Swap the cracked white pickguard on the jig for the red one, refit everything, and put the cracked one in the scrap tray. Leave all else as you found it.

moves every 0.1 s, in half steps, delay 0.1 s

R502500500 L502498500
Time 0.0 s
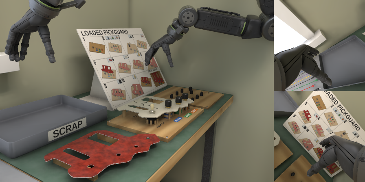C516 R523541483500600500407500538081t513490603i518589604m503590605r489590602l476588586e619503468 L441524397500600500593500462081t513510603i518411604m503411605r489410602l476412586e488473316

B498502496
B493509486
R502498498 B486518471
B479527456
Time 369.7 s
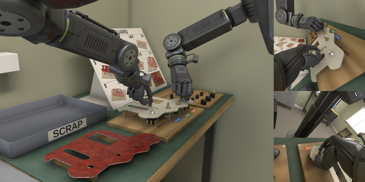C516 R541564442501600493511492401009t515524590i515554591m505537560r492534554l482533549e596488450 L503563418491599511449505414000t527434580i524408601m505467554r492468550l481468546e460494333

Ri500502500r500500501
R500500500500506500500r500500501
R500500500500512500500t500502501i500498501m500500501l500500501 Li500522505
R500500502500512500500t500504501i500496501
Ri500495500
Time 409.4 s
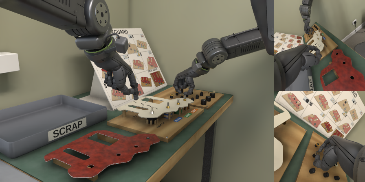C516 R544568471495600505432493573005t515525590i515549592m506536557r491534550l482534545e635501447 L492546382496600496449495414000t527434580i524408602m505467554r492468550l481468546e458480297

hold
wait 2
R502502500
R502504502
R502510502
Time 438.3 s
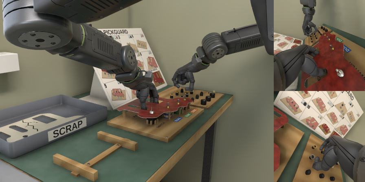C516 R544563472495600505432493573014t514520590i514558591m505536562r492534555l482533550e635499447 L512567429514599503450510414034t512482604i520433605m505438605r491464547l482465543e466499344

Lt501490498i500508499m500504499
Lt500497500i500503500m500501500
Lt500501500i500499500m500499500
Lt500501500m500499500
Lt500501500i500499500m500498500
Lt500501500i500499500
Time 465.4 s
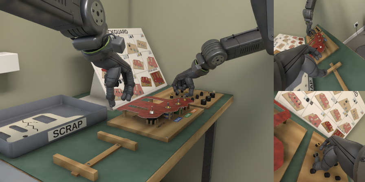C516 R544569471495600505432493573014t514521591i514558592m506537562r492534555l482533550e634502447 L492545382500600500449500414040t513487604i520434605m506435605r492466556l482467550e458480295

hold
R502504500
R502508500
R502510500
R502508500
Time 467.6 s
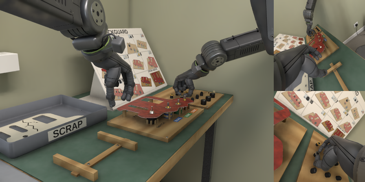C516 R544569472495600505432494573005t515525591i516549592m506537558r492534552l482533547e634502447 L492545382500600500449500414040t513487604i520434605m506435605r492466556l482467550e458480295

R500470498
R502462498
R501454492500496500500
R500446478500490500500e511470507
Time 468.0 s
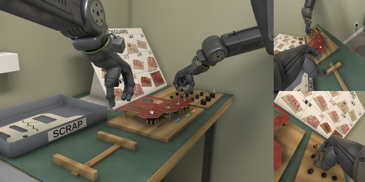C516 R544565472495600505432493573005t515525591i516549592m506537557r492534551l482533546e635500447 L492545382500600500449500414040t513487604i520434605m506435605r492466556l482467550e458480295

R497446451500482500500
R494454419500474500500
R489466394500468500500
R490480382500464500500
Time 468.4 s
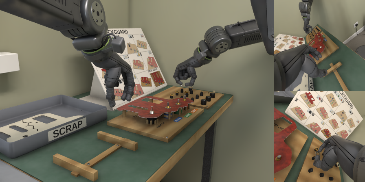C516 R544557464495600504425493566005t515525591i516549592m506537557r492534551l482533546e637496448 L492545382500600500449500414040t513487604i520434605m506435605r492466556l482467550e458480295

R489494388500462500500
R492504405498464502500
R493512429498466502500
R497516453498470502500
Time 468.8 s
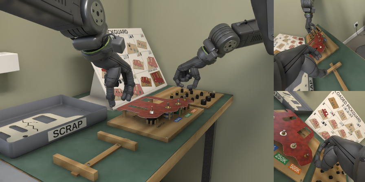C516 R542556448494600504414493551005t515525591i516549592m506537557r492534551l482533546e638497447 L492545382500600500449500414040t513487604i520434605m506435605r492466556l482467550e458480295

R499518472500476500500
R501518486
hold
hold
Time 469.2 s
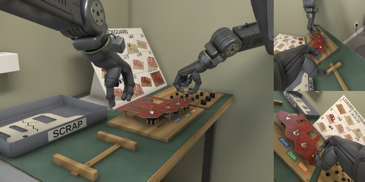C516 R541559443494600503409493540005t515525591i516549592m506537557r492534551l482533546e638498447 L492545382500600500449500414040t513487604i520434605m506435605r492466556l482467550e458480295

R502502498
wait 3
R500500500
R500502502
R500504502
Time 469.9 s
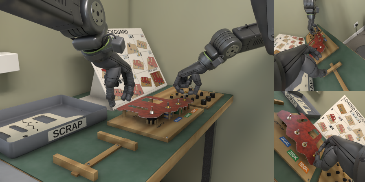C516 R541559443493600503408493539005t515525591i516549592m506537557r492534551l482533546e638498447 L492545382500600500449500414040t513487604i520434605m506435605r492466556l482467550e458480295

R500508502
R500512502
R500514502
R500516502t500503498i500497499r499501499l500501499
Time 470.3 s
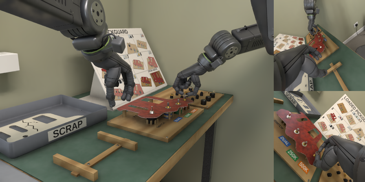C516 R541561444494600503408493539005t515525591i516549592m506537557r492534551l482533546e637499447 L492545382500600500449500414040t513487604i520434605m506435605r492466556l482467550e458480295

R500516500e494500501
R500514498e494500501
R502514498t500502499i500498499
Rt500501500i500499499
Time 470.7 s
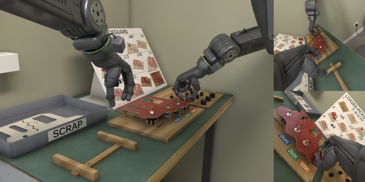C516 R541563444493600503408493539004t515526590i515549592m506537557r491535550l482534546e637499447 L492545382500600500449500414040t513487604i520434605m506435605r492466556l482467550e458480295

Rt500499501i500500499
Rt500498501i500501500
Rt500497500i500502500
Rt500495500i499507500m500500501r500500501l500500501
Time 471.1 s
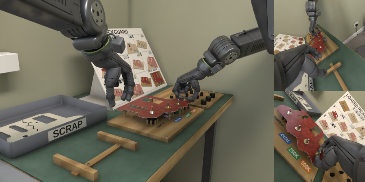C516 R541565444494600503408493539006t515525591i515550592m506537557r491535550l482534546e637500447 L492545382500600500449500414040t513487604i520434605m506435605r492466556l482467550e458480295

Rt499493500i499508500m500500503r500500502l501499502
Rt499496500m500500504l501499502
Rr500500502l501499502
Rm500500502l500499502
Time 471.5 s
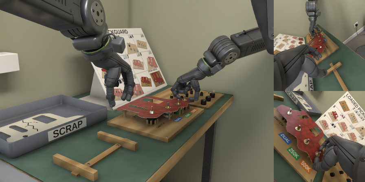C516 R541564444493600503408493539016t514518590i514558592m506537560r491535552l482533548e637500447 L492545382500600500449500414040t513487604i520434605m506435605r492466556l482467550e458480295

Rt500501500r500500502
hold
Rm499500501l500500501
Rr500500501
hold
Rt500501500r500499501
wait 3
R500490498i500499499
R500478500500502500500t500501500
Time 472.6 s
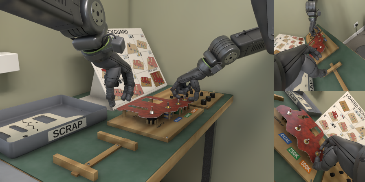C516 R541565444493600503408493539014t514520590i514558592m505537562r491534555l482532550e637500447 L492545382500600500449500414040t513487604i520434605m506435605r492466556l482467550e458480295

R502462504500512500500
R505452513500524500500
R512454541498538500500
R521460573498550500500
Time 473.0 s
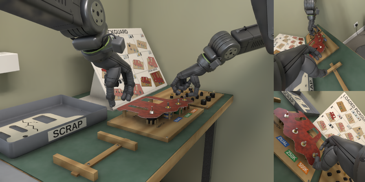C516 R541560445494600503410493544013t514521590i514557591m505537562r491534555l482532550e637499447 L492545382500600500449500414040t513487604i520434605m506435605r492466556l482467550e458480295

R529474608498558500500
R533484630500564498500
R536496640500566498500
R537504645500568498500e483496506
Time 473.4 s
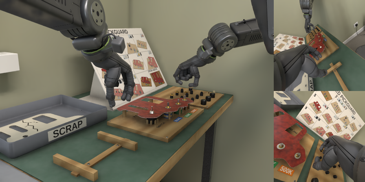C516 R544555458495600503426494567013t514521590i514557591m505537562r491534555l482532550e638497447 L492545382500600500449500414040t513487604i520434605m506435605r492466556l482467550e458480295

R537514645500568500500e473502507
R537524643500568500500e463506508
R535538630500566498500
R529550612500562498500
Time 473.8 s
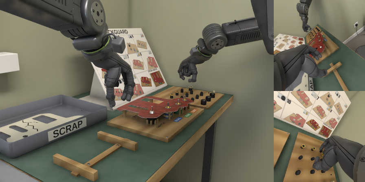C516 R550557481497600504454495589013t514521590i514557591m505537562r491534555l482532550e636497448 L492545382500600500449500414040t513487604i520434605m506435605r492466556l482467550e458480295

R522558583502556498500
R515560554502548498500
R509552527502534498500
R505544511
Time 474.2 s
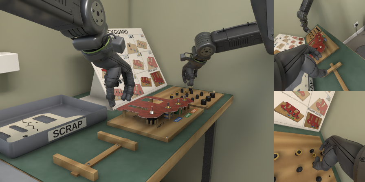C516 R553565496499600504483496599013t514521590i514557591m505537562r491534555l482532550e628501448 L492545382500600500449500414040t513487604i520434605m506435605r492466556l482467550e458480295

R502530502
R502520500
R502512498
hold
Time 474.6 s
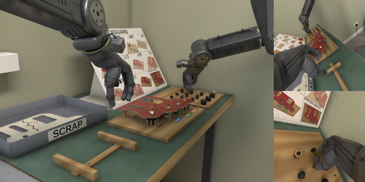C516 R554571497500600504492496600013t514521590i514557591m505537562r491534555l482532550e624504447 L492545382500600500449500414040t513487604i520434605m506435605r492466556l482467550e458480295

hold
hold
hold
R500502500500496500500
R500504500500492502500
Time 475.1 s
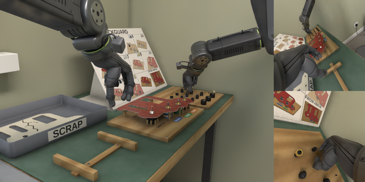C516 R554572497500600504492496600013t514521590i514557591m505537562r491534555l482532550e624504447 L492545382500600500449500414040t513487604i520434605m506435605r492466556l482467550e458480295

R500506500
R500506500
R500506498
hold
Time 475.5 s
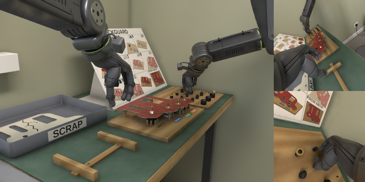C516 R554573497499600504488496599013t514521590i514557591m505537562r491534555l482532550e625505447 L492545382500600500449500414040t513487604i520434605m506435605r492466556l482467550e458480295

R502502498
hold
Rt501504500i501495500
hold
Rt501504500
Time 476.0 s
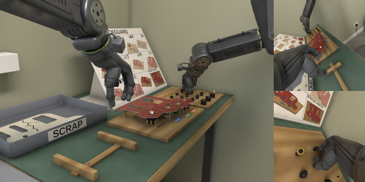C516 R553573497499600504488496599010t514523590i515555591m505537562r491534555l482532550e625505447 L492545382500600500449500414040t513487604i520434605m506435605r492466556l482467550e458480295

Ri500495500
Rt500502500
Rt500502500i500495500
Rt500503500i501495500
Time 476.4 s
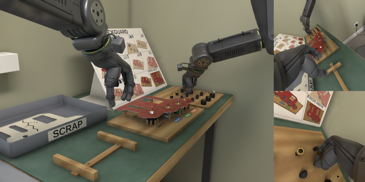C516 R554573497499600504488496599005t515526590i515550592m505537562r491534555l482532550e625505447 L492545382500600500449500414040t513487604i520434605m506435605r492466556l482467550e458480295

Rt500500499i500498499
Rt500502498i501497497m500500498r500500498l501501498
Rm501500497
Rt501505499i501496499r500500497
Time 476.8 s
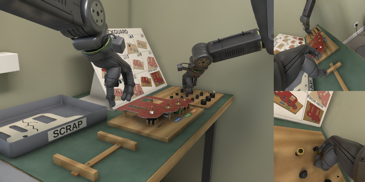C516 R554573497499600504488496599004t515526590i515549591m505537562r491534555l482533550e625505447 L492545382500600500449500414040t513487604i520434605m506435605r492466556l482467550e458480295

Rm500500497l500500498
Rr500500498
Ri500496498m500500497r500500498l500500498
hold
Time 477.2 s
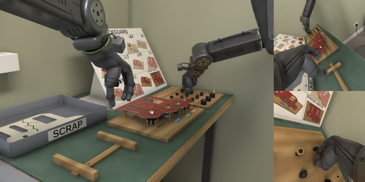C516 R554573497499600504488496599004t515527590i516549592m505537558r491534552l482533547e625505447 L492545382500600500449500414040t513487604i520434605m506435605r492466556l482467550e458480295

Rt500504498m500500497r500500498l501501498
hold
hold
R502496498m500501499r500501499l500501499
R502492498
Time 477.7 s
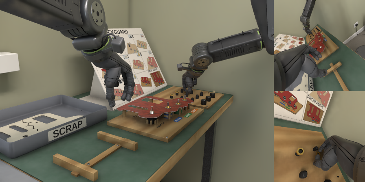C516 R554573497499600504488496599004t515526590i515549592m505537554r492534550l482534545e625505447 L492545382500600500449500414040t513487604i520434605m506435605r492466556l482467550e458480295

R502488498
R500484500
R500478500
R500474498
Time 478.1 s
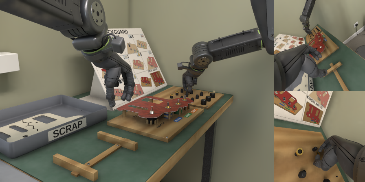C516 R554572497499600504488496599004t515526590i515549592m505538554r492535549l482535544e625504447 L492545382500600500449500414040t513487604i520434605m506435605r492466556l482467550e458480295

R502470498
R502474498
R502482498
hold
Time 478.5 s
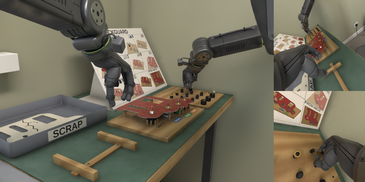C516 R554568497499600504488496599004t515526590i515549592m505538554r492535549l482535544e626503448 L492545382500600500449500414040t513487604i520434605m506435605r492466556l482467550e458480295

hold
hold
hold
R502490500486482497500
R500480500475462493500t500503499m500500501r500501500e505468511
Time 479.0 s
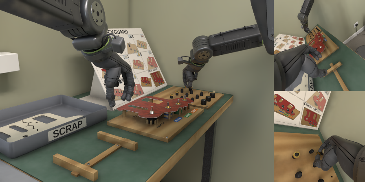C516 R554567497499600504488496599004t515526590i515549592m505538554r492535549l482535544e626503448 L492545382500600500449500414040t513487604i520434605m506435605r492466556l482467550e458480295

R495466493463440490500l500499500
R488458481459424488500l500499501
R478454460459412484500m500499501
R469456434464404480500i501497499
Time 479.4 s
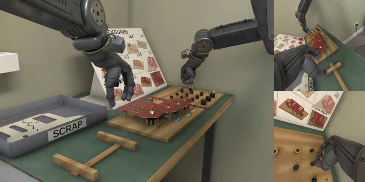C516 R553565497504600491469509595004t515526590i515549592m505538554r492536549l482535544e627498450 L492545382500600500449500414040t513487604i520434605m506435605r492466556l482467550e458480295

R461460411476398483500r500499501
R457464395485396488500
R456472385494396495500
R456476381498396500500e488494503
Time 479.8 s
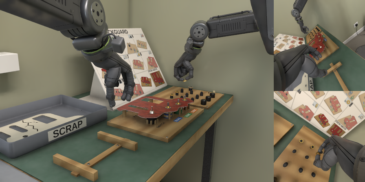C516 R548558485523595481426530561004t515526590i516549592m505537555r492535550l482534545e624494451 L492545382500600500449500414040t513487604i520434605m506435605r492466556l482467550e458480295

R457482377498396502500e482496502
R457486377498396502500
R457492375500396500500
R457494375500396502500m500500501
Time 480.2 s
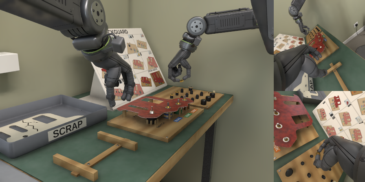C516 R542554467530595495405530513004t515526590i516549592m505537555r492535550l482534545e622493451 L492545382500600500449500414040t513487604i520434605m506435605r492466556l482467550e458480295

R459496375497396506500
R461496375495396512500
R462498377488396519500
R464500382481396526500e459528490
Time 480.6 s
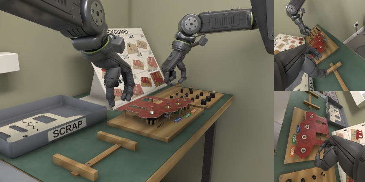C516 R536554451527596509410529467004t515526590i516549592m505537556r492535550l482534545e616495451 L492545382500600500449500414040t513487604i520434605m506435605r492466556l482467550e458480295

R465504392473398527500e451532487
R468508402469398527500e441532484
R472512419465402523500e429518485
R479512435468406519500e421502486
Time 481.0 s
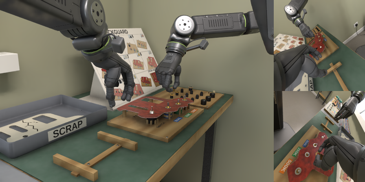C516 R529554432508599508444511418004t515526590i516549592m505537556r492535550l482534545e609499449 L492545382500600500449500414040t513487604i520434605m506435605r492466556l482467550e458480295

R486516456473416511500e417484487
R491516473483430506500e423476488
R497516488490452503500e439474492
R501512494e460478496
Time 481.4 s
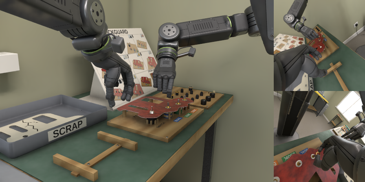C516 R525557423500600494486494401004t515526590i516549592m505537556r492535550l482534545e598499447 L492545382500600500449500414040t513487604i520434605m506435605r492466556l482467550e458480295

Re480488498
hold
R502500500
hold
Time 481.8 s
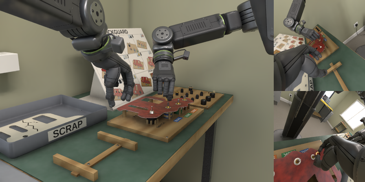C516 R525558422500600492498492400004t515526590i516549592m505537556r492535550l482534545e593496447 L492545382500600500449500414040t513487604i520434605m506435605r492466556l482467550e458480295

R502500500
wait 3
R504498500
hold
hold
R504500500503500494500
R504502500505500488500e480490496
R502504500506500484500e468482495
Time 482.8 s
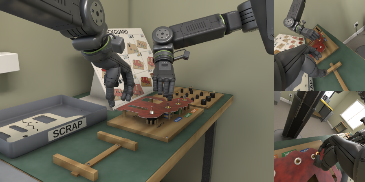C516 R525558423500600492498492400004t515526590i516549592m505537556r492535550l482534545e593496447 L492545382500600500449500414040t513487604i520434605m506435605r492466556l482467550e458480295

R502506500506500483500
R502508500506500481500e461482490
R502512502506500483500e461484488
R502514500503500486500e467488489
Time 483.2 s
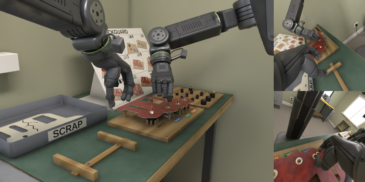C516 R525559423508600495497495400004t515526590i516549592m505537556r492535550l482534545e589494446 L492545382500600500449500414040t513487604i520434605m506435605r492466556l482467550e458480295

R502514500e475492491
R502514498e485496492
R504512498500502500500e490496497
R502508500500514500500e502494502
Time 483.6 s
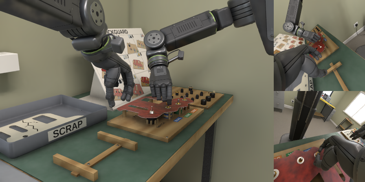C516 R525562423515599497497497400004t515526590i516549592m505537556r492535550l482534545e585492445 L492545382500600500449500414040t513487604i520434605m506435605r492466556l482467550e458480295

R504504500500530500500
R502500502500542500500
R502500500500548500500
R502500502500536500500t500501500i500499500
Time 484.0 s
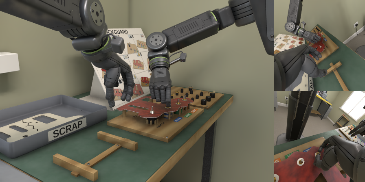C516 R525563423515599495486497401004t515526590i516549592m505537556r492535550l482534545e587491446 L492545382500600500449500414040t513487604i520434605m506435605r492466556l482467550e458480295

R502500500500522500500t500499500i500501500
Rt500498500i500501500
Rt500497500i500502500
Rt500496500i499506500m500500501r500500501l500500501
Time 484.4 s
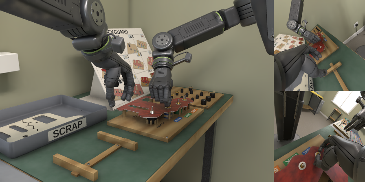C516 R525563423514599493470498405004t514526590i516549592m505537556r492535550l482534545e590491447 L492545382500600500449500414040t513487604i520434605m506435605r492466556l482467550e458480295

Rt500496500i499507499m500500503r500500502
Rt500498500m500500504r500500503l500500501
R504498500m500500504l500500501
Ri499501500m500500503l500500501
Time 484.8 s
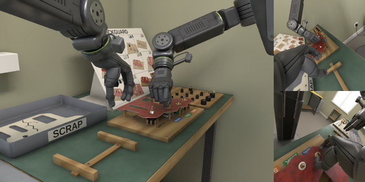C516 R525563423514599493470498405012t514522590i515556591m505537559r492535552l482534546e591491447 L492545382500600500449500414040t513487604i520434605m506435605r492466556l482467550e458480295

Rr500500502l500500501
Rm500500501l500500501
Rl500500501
Rr500500501l500500501
Rr500499501l501499503
hold
Rl500500501
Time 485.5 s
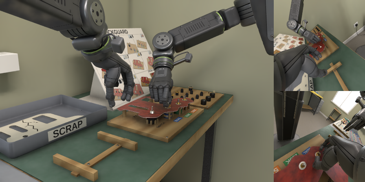C516 R525563423514599493470498405012t514522590i514557591m505536562r492534555l482533549e591491447 L492545382500600500449500414040t513487604i520434605m506435605r492466556l482467550e458480295

R502498498500496500500t500502500i500498500l500500501
R500500498500476500500i500498499l501500500
R500504498500454502500i500498500l501500500e452504479
R500506498500436502500t500502499i500498499l500500499e429496470
R500508498500430500500t500501500i500499501l500499500
